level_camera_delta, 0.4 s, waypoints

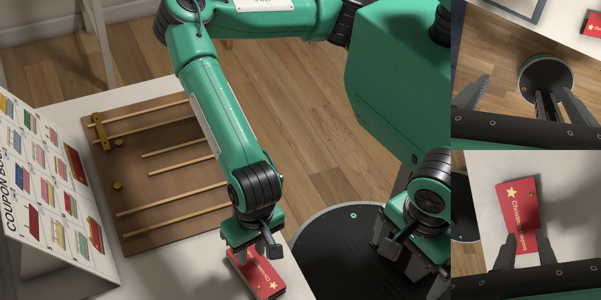R 48 1001 620, 0 100 1, -85 0 -52, 30. L 282 826 492, 0 100 0, -55 0 84, 110. Base. Camera 1059, 0 75 66, 100 0 0

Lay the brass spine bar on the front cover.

R395483612500507500500 L499500501 B500500500
